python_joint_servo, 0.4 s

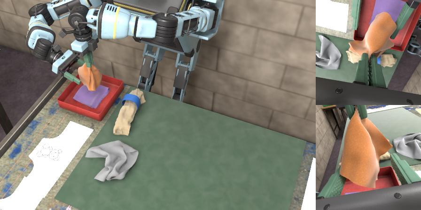R joints 96 52 -65 102 134 -50 -64, 519 -104 1030, 4 95 -32, 100 -1 7, 80. L joints 142 -4 -90 64 105 -101 -21, 517 -63 1109, 9 7 -99, -100 0 -9, 4. Torso joints 393. Base. Camera 1406 713 2158, -58 -31 -75, -44 90 -3
right.servo_j([1.667, 0.916, -1.131, 1.788, 2.338, -0.870, -1.111])
right.gripper.move(0.080)
left.servo_j([2.473, -0.078, -1.564, 1.110, 1.841, -1.763, -0.371])
left.gripper.move(0.004)
torso.move(0.393)
base.move(0.000, 0.000, 0.000)

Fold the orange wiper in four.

right.servo_j([1.682, 0.889, -1.157, 1.787, 2.347, -0.832, -1.110])
left.servo_j([2.472, -0.078, -1.564, 1.110, 1.842, -1.764, -0.371])
left.gripper.move(0.000)
